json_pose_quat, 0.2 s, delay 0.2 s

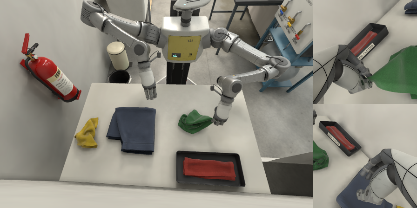R 548 -187 244, 9 2 -100, 96 27 9, 34, tips 14 25 134, 25 76 136, 6 76 135, -11 77 132. L 638 180 102, 3 -1 -100, -97 23 -3, 1, tips 16 -37 135, 25 -54 136, 7 -55 137, -12 -51 131. Base. Camera 991 -107 919, -48 -7 -87, -6 100 -4
{"right": {"position": [0.548, -0.187, 0.244], "rotation": [0.028, 0.604, 0.795, 0.035], "gripper": 0.034, "thumb": [0.014, 0.025, 0.134], "index": [0.025, 0.076, 0.136], "middle": [0.006, 0.076, 0.135], "ring": [-0.011, 0.077, 0.132]}, "left": {"position": [0.638, 0.180, 0.102], "rotation": [0.011, -0.619, 0.785, -0.013], "gripper": 0.001, "thumb": [0.016, -0.037, 0.135], "index": [0.025, -0.054, 0.136], "middle": [0.007, -0.055, 0.137], "ring": [-0.012, -0.051, 0.131]}, "base": [0.000, 0.000, 0.000]}

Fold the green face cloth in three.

{"left": {"position": [0.628, 0.193, 0.104], "rotation": [0.007, -0.630, 0.777, -0.011], "gripper": 0.000, "thumb": [0.020, -0.070, 0.121], "index": [0.021, -0.037, 0.128], "middle": [0.006, -0.042, 0.131]}}
